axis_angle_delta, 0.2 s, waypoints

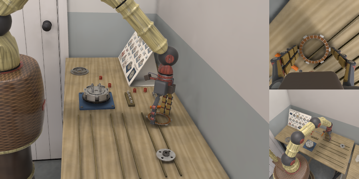R 709 -95 834, -5 -6 -100, -55 -83 8, 114. Base. Camera 469 -1273 1544, 10 89 -44, 100 -8 6

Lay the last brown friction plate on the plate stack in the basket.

position: -0.1 0.0 0.0; rotation: 0.11 -0.95 -0.30 0.1; gripper: 10.9
base: 0.0 0.0 0.0
